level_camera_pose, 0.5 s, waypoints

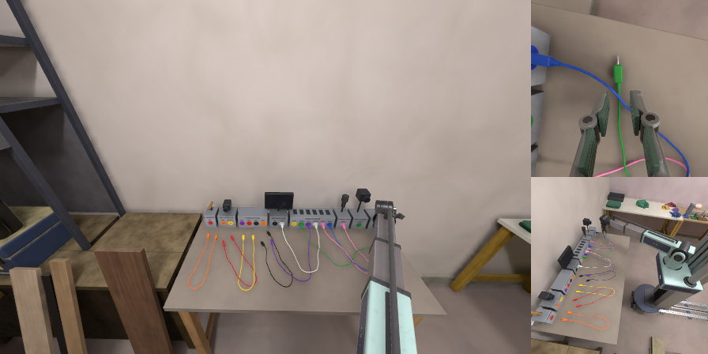R 629 776 689, 32 95 7, 22 0 -98, 24. Base. Camera 1692, 0 50 86, 100 0 0
R657694422532595507522500402024 B500500500

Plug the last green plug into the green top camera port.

R645705420532595507521500402024
